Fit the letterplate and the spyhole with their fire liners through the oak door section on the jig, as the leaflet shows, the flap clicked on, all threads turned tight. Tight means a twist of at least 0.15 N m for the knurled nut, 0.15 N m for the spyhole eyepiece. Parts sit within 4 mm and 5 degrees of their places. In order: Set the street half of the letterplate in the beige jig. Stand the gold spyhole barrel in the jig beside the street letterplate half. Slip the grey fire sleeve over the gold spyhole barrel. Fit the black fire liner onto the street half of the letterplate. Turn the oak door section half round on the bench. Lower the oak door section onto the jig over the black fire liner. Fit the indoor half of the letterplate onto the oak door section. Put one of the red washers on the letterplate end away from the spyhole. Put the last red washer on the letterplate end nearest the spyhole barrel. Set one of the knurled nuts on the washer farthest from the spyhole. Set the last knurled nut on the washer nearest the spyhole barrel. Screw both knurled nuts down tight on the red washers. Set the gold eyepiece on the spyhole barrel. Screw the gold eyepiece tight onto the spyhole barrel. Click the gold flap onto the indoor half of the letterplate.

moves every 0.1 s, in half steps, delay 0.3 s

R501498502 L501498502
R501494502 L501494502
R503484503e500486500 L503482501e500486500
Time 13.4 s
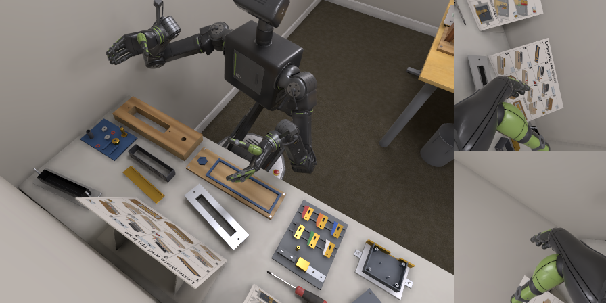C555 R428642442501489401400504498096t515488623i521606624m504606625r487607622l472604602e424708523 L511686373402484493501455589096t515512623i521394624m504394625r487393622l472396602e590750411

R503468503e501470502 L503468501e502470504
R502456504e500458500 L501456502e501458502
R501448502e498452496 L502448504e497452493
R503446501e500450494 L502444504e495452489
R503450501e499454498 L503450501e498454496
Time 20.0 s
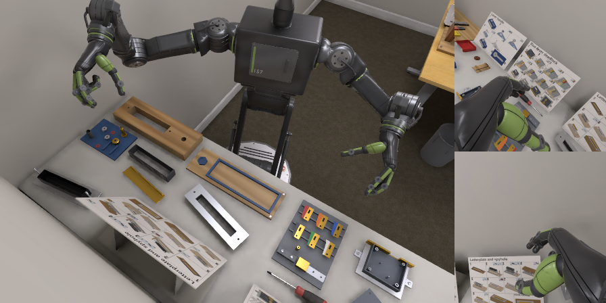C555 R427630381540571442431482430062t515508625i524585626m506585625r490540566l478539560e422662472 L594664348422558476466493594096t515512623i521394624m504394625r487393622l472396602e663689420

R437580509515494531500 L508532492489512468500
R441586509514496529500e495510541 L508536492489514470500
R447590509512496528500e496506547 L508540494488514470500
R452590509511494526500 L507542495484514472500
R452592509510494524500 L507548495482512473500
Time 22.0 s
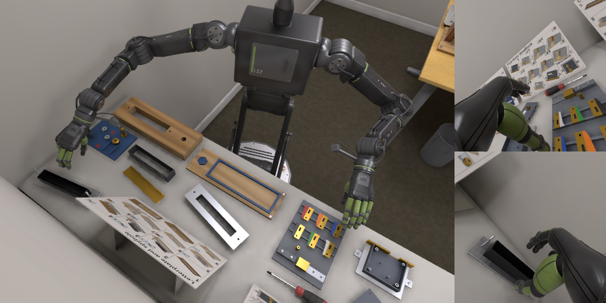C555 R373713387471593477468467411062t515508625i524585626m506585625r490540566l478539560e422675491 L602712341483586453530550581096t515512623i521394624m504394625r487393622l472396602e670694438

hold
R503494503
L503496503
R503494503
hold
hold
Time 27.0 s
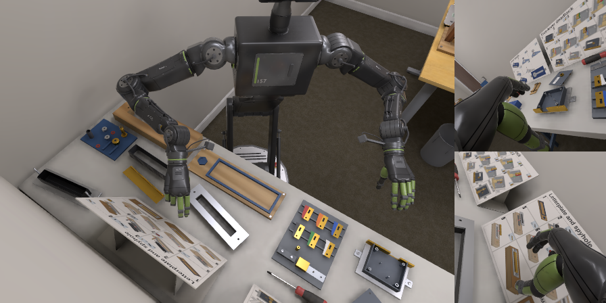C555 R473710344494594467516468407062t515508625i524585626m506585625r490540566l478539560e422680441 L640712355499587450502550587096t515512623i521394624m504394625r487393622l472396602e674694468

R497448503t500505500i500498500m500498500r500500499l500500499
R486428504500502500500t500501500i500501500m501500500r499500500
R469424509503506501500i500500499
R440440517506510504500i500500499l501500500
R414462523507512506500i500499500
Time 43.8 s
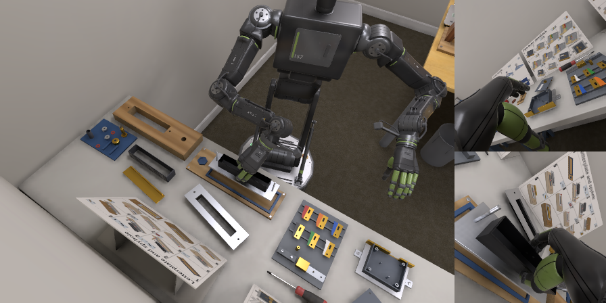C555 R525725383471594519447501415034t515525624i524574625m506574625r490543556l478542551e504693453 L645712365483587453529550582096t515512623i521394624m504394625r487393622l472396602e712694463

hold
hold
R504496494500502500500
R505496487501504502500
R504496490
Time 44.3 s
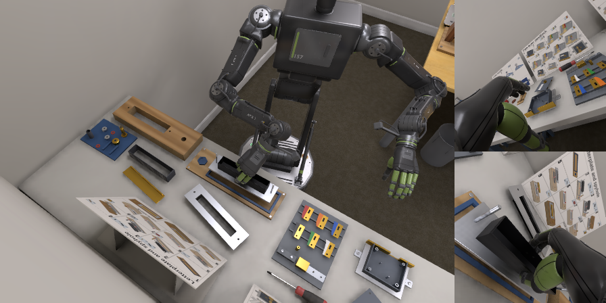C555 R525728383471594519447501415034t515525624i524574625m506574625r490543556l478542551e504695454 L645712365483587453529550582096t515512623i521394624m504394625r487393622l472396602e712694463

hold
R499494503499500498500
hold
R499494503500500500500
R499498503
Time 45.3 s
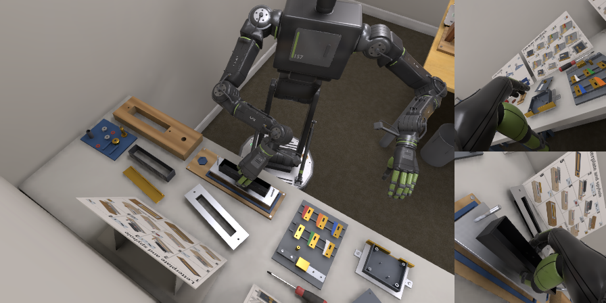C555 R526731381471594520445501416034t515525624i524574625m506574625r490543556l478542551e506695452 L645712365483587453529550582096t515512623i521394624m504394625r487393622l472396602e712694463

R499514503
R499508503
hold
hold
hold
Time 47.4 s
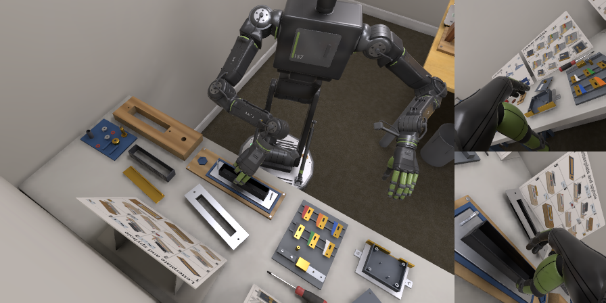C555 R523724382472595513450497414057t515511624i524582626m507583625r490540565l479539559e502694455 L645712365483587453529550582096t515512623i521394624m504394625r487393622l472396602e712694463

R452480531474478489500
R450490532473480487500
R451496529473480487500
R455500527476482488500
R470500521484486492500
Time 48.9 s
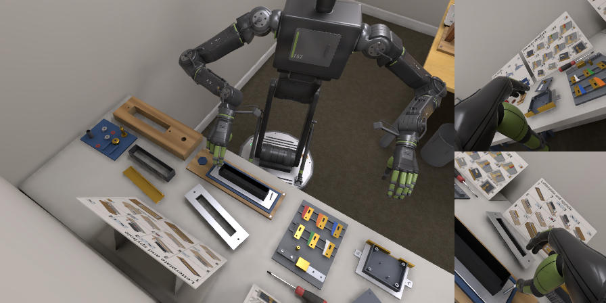C555 R503715394490594468474466410057t515511624i524582626m507583625r490540566l479539560e471691494 L645712365483587453529550582096t515512623i521394624m504394625r487393622l472396602e712694463

R489506494 B543464445
B546462442
B545463443
B539468449
B531475458
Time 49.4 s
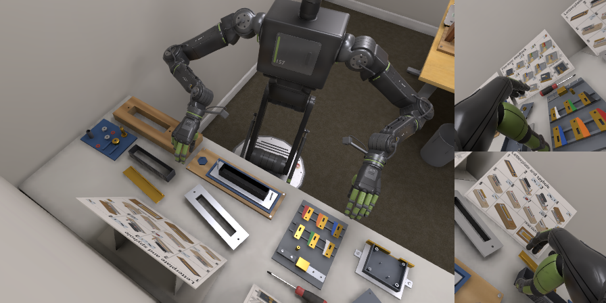C555 R466716396485594470460466415057t515511624i524582626m507583625r490540566l479539560e454691500 L601712345476587456542550576096t515512623i521394624m504394625r487393622l472396602e687694435

B522483471
B511492487
hold
hold
hold
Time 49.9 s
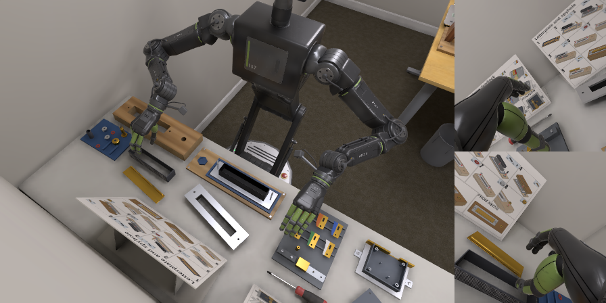C555 R431716405481594472447466422057t515511624i524582626m507583625r490540566l479539560e434691511 L557711334470587461553550569096t515512623i521394624m504394625r487393622l472396602e653693407

hold
hold
hold
hold
R502496504498500501500
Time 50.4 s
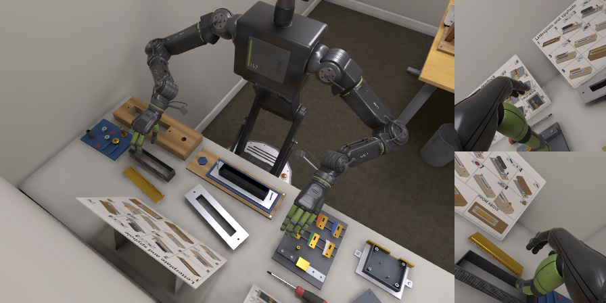C555 R432715405480594472447466422057t515511624i524582626m507583625r490540566l479539560e433691511 L558712334469587461553550569096t515512623i521394624m504394625r487393622l472396602e652694406

hold
R499498503500500500500t500504500i500497500m500496500
R486498514504492500500i500495500m500495500
R470496532510484502500t501514499i500494500m500493499r500500499l500500499
R457494546512476504500t500504500i500495500m500495500r500499500l500499500
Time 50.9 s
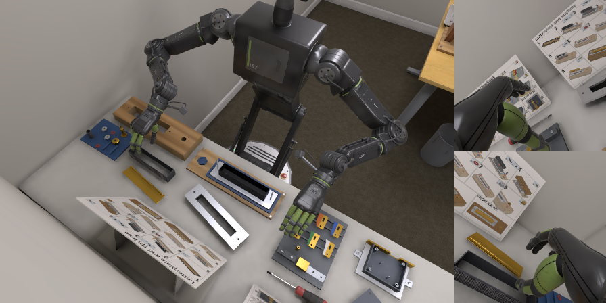C555 R432715405480594472447466422057t515511624i524582626m507582626r490540566l479539560e433691511 L558712334469587460553550569096t515512623i521394624m504394625r487393622l472396602e652694406

R448494557516472502500t500504500i500495500m500495500r500500501
R443496561518470501500t500504500m500498500r500500501l501500500
R443498561517468499500t501521495i499489498m499491497r500501498l501501498
R445500560516468498500t500501500i500498500m500498500r500500499l500501500
R446502557517468495500t499495501l500500501
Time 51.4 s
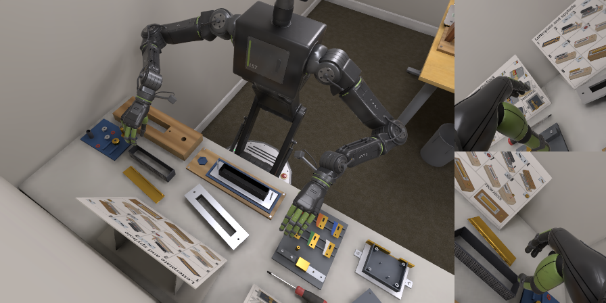C555 R422715415482596479464474410039t515520624i524574626m507573625r490540566l479538560e430681522 L558712334469587461553550569096t515512623i521394624m504394625r487393622l472396602e652694406

R447508555518468492500r500500501
R449510554517470489500
R451514553516470487500
R452514551516470487500
R468522537511476491500
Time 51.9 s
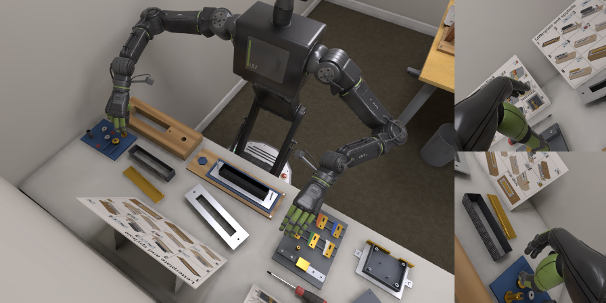C555 R407716431491599490492490401034t515523624i523571626m506571625r490540566l479539560e430669532 L558712334469587460553550569096t515512623i521394624m504394625r487393622l472396602e652694406

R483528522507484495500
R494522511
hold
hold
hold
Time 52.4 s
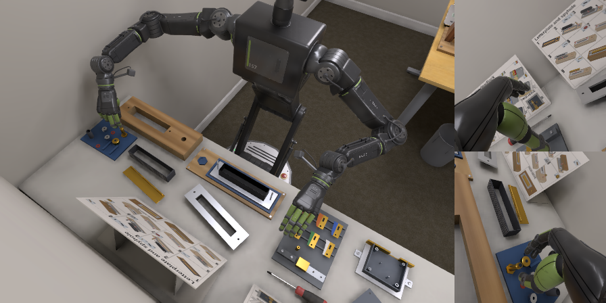C555 R397723441500600499512499401034t515522624i524571626m506571625r490540566l479539560e429671529 L558712334469587461553550569096t515512623i521394624m504394625r487393622l472396602e652694406

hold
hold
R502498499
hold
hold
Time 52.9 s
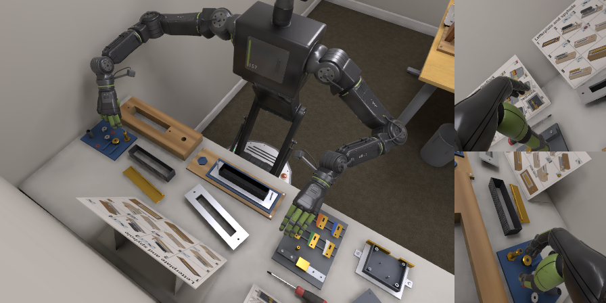C555 R397723441500600500512500401034t515522624i524571626m506571625r490540566l479539560e429672529 L558712334469587460553550569096t515512623i521394624m504394625r487393622l472396602e652694406

R512496486500490500500
R520494470500480500500
R522494465500476500500
R520494470500478500500
R515496483
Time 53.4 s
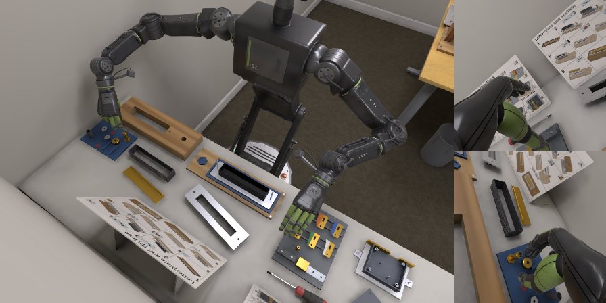C555 R399723439500600500517500401034t515522624i524571626m506571625r490540566l479539560e429672528 L558711334469587460553550569096t515512623i521394624m504394625r487393622l472396602e652694406

R505496496500496500500
hold
hold
R503516503t500504500i500496500m500496500
R503536503t501510498i500495499m500496499r500500499l500500499
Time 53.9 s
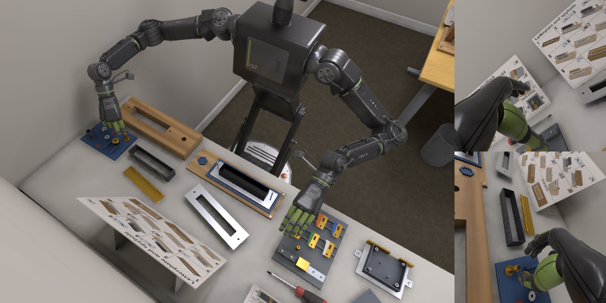C555 R402722433500600500529500404034t515522624i524571626m506571625r490540566l479539560e428675521 L558712334469587461553550569096t515512623i521394624m504394625r487393622l472396602e652694406

R502544504t500503500i500497500m500497500r499500500l500500499
R501540502t501511498i499494499m500495499r500500499l500500499
R501536502t500497500i500501500m500501500r500500501l500500501
R503532501t500497500i500501500m500501500l500500501
R503518501m500502501
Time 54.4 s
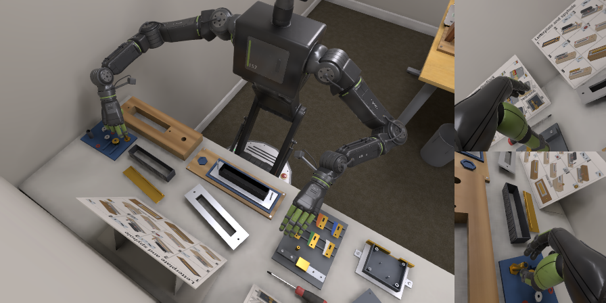C555 R402730434500600500529500404024t515528624i523567625m506567625r490540566l479539559e429678520 L558712334469587461553550569096t515512623i521394624m504394625r487393622l472396602e652694406

Rt500498501
R501498502
hold
Rt500505500i500496500m500495500
hold
Rt500505500i500496500m500494500
Rt500504500i500496500m500495500
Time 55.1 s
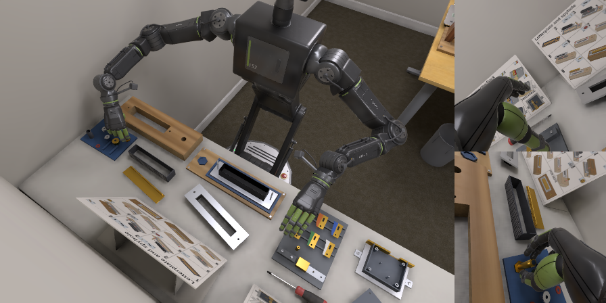C555 R402736433500600500529500404026t515527624i523567625m507567625r490540566l478539560e429680520 L558712334469587460553550569096t515512623i521394624m504394625r487393622l472396602e652694406

Rt500504500i500496500m500494500
Rt500504500i500496500m500494500
Rt500504500i500496500m500494500
Rt499499500i500495500m500500499
Ri500495500
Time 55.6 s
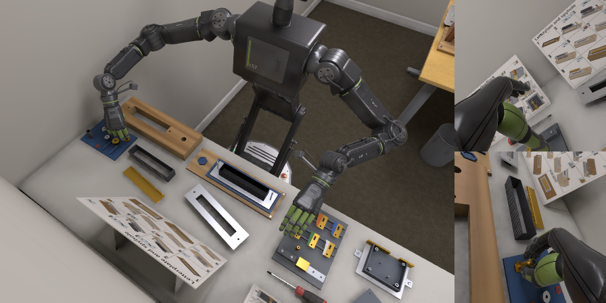C555 R402736434500600500529500404011t515534624i523560625m507558626r490540566l478539560e429680520 L558712334469587460553550569096t515512623i521394624m504394625r487393622l472396602e652694406

Ri500495500
Rt500505499i500499500m500498500
Rt501511497i499498498m499495498r500500498l501500498
R501496502r500500497l501500497
R501486502t501510497i499496498m500495498r500500497
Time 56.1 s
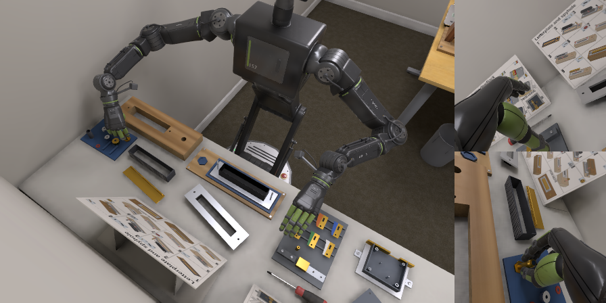C555 R402736433500600500529500404009t515532625i524554626m507558625r490540566l478539560e429680520 L558712334469587461553550569096t515512623i521394624m504394625r487393622l472396602e652694406

R501472502t501511497m500494498r500500497l501500497e494482502
R503462501i499495498m500493497r500500497e494480502
R503462501r500500497l500500498
R501474502r500500497l500500498
Rl500500498
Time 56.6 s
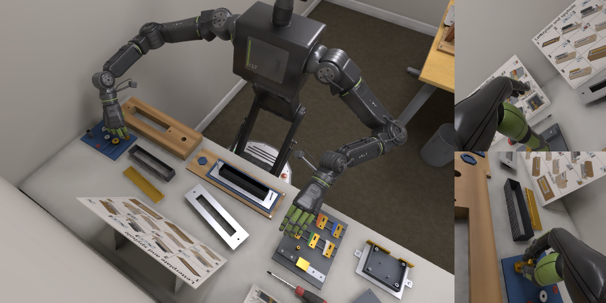C555 R402732434500600500529500404006t515535624i523555625m506557626r490540562l479539556e429678520 L558712334469587461553550569096t515512623i521394624m504394625r487393622l472396602e652694406

Rr500501497l500501498
hold
R504496500
R517486495500504500500r499501499l500501499
R535478490501506502500
R564478482501510502500
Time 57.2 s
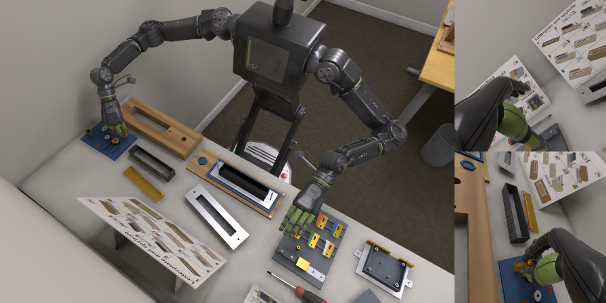C555 R402728434500600500529500404005t515535624i523554625m506557625r490541558l479540553e429676521 L558712334469587461553550569096t515512623i521394624m504394625r487393622l472396602e652694406

R589484474499514503500r500501499l500501499
R599486472499516503500t500512496m499492496
R602486468498516501500t500514495i499494498r500501499
R602488468498518501500t501516495m499491496
R603492468498518501500i499493498
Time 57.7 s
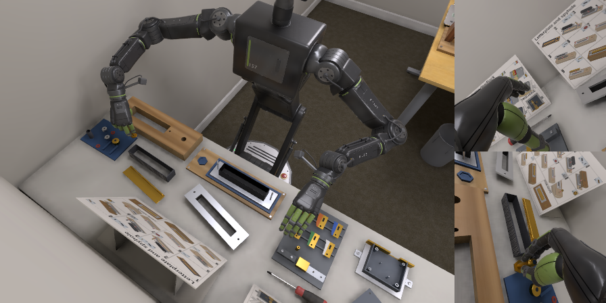C555 R414724430499600500522500402005t515535624i523554625m506557625r490542557l478541552e429675524 L558712334469587460553550569096t515512623i521394624m504394625r487393622l472396602e652694406

R603494468499516503500m500490495r500501500
R603496468499516503500
R602498468498518501500e505536439
R600502469498518501500e509538429
R602504468499516503500e517544417
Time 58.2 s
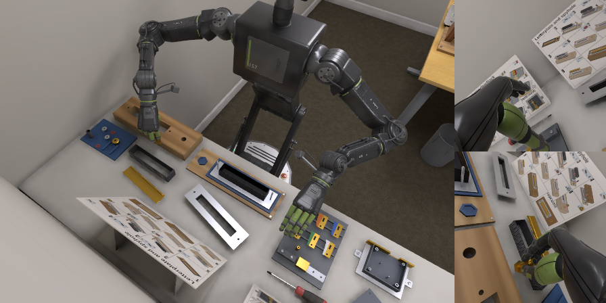C555 R442722421497600500507500400004t516536624i524553625m506557625r490543556l478542551e429678519 L558712334469587461553550569096t515512623i521394624m504394625r487393622l472396602e652694406

R602506468499516503500e527548409
R601508471499516503500
R591508475499516503500
R566516481501510502500
R537522491500506500500
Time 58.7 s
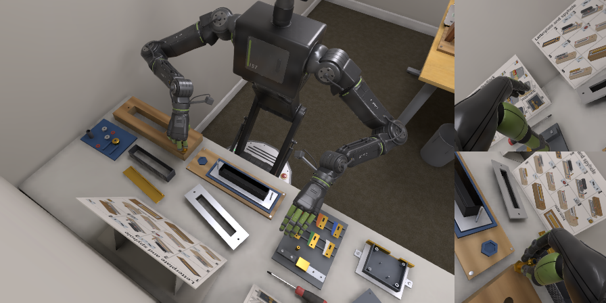C555 R470724412496600500491500400004t516536624i524553625m506557625r490543556l478542551e433689499 L558711334469587460553550569096t515512623i521394624m504394625r487393622l472396602e652694406

R514516498
hold
hold
hold
R499498503
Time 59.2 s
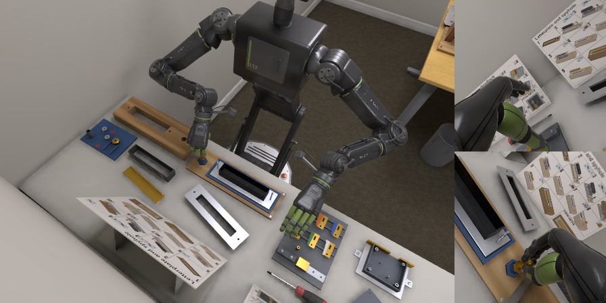C555 R485728407495600501482500402004t516536624i524553625m506557625r490543556l478542551e440698486 L558712334469587461553550569096t515512623i521394624m504394625r487393622l472396602e652694406

hold
R498498505
hold
hold
R499498503
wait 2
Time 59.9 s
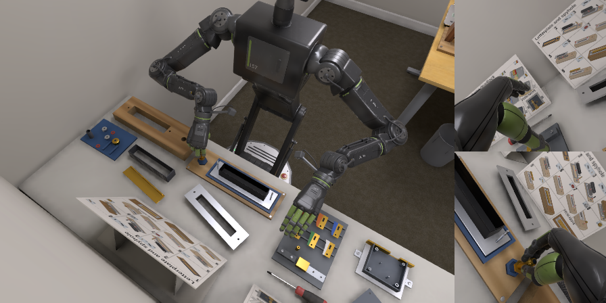C555 R484729408495600500482500402004t516536624i524553625m506557625r490543556l478542551e440698486 L558712334469587461553550569096t515512623i521394624m504394625r487393622l472396602e652694406

R499508503497498499500
R499518503496494495500
R499520503
R499514503497498497500
R501512502
R501508502
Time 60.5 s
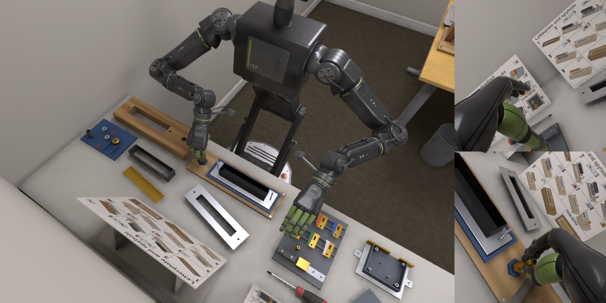C555 R484731407497600499484498401004t516536624i524553625m506557625r490543556l478542551e440699488 L558712334469587461553550569096t515512623i521394624m504394625r487393622l472396602e652694406

R501508502
R501508502t500515495m499489494
hold
hold
R499504503t500508497i499498499m500494497
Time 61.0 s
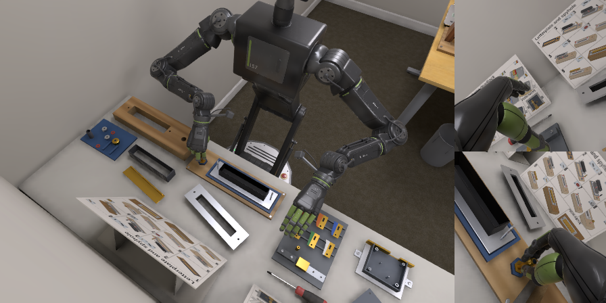C555 R485734407498600498485497401004t516536624i524553625m506557625r490543556l478542551e440700491 L558712334469587461553550569096t515512623i521394624m504394625r487393622l472396602e652694406

Rt501500500i500501500m501500500
Rt500498500i500502500m500502500
Rt500496500i500504500m500504500
Rt500491500i501513500m500511500r500499502l500499501
Rt500484500i500520500m500519500r500500504l501498505
Rt500488500m500513500r500499504l500499503
Ri499508500m500506500r500497504l501498503
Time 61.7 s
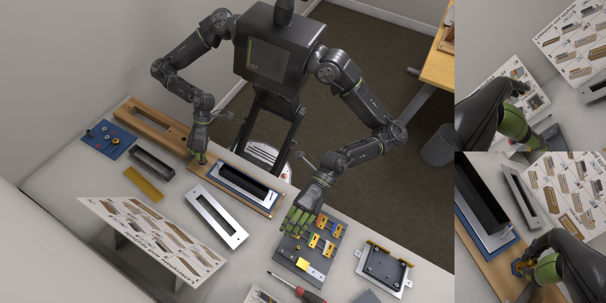C555 R485735407498600498485497401009t516533625i524555625m506559625r490543556l478542551e441701491 L558712334469587461553550569096t515512623i521394624m504394625r487393622l472396602e652694406

Rt500499499r500497504l501498503
Rr500499505
hold
Rr500500502l500500502
R499484503r500500501
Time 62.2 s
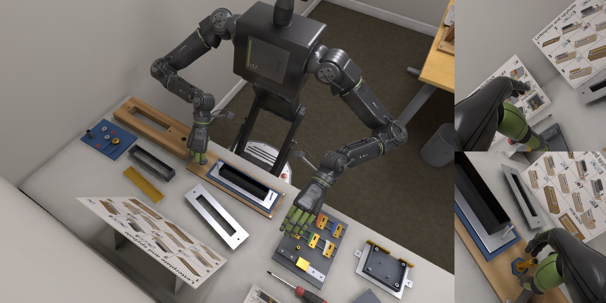C555 R485735407498600498485497401041t515519624i524574625m506575625r490540563l479538557e441701491 L558712334469587461553550569096t515512623i521394624m504394625r487393622l472396602e652694406

R499462503
R485446506496502502500l500501501
R458442513492506506500e473466518
R431454522489510509500
R410472529483512511500
